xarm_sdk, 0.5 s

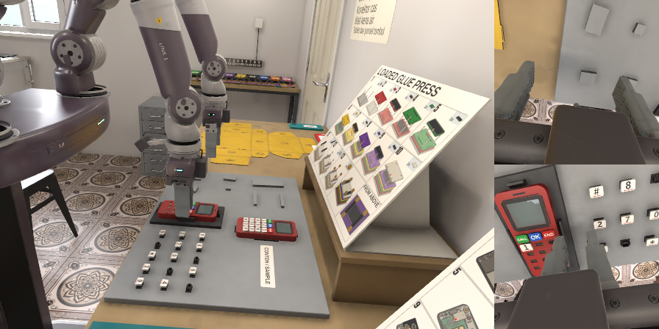R 377 -69 909, 0 1 -100, -1 -100 -1, 24. L 403 218 944, 1 0 -100, 0 -100 0, 94. Base. Camera 502 -679 1274, 0 92 -39, 100 3 7
right.set_servo_cartesian([376.7, -69.0, 908.8, -179.7, 0.1, -0.4])
right.set_gripper_position(217)
left.set_servo_cartesian([402.6, 217.5, 944.2, 179.9, -0.7, -0.1])
left.set_gripper_position(850)
base.move(0.0, 0.0, 0.0)

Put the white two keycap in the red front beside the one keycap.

right.set_servo_cartesian([378.7, -100.8, 884.7, -180.1, 0.1, -0.5])
left.set_servo_cartesian([403.2, 217.6, 943.2, 179.9, -0.7, -0.1])
base.move(0.1, 0.1, 0.0)
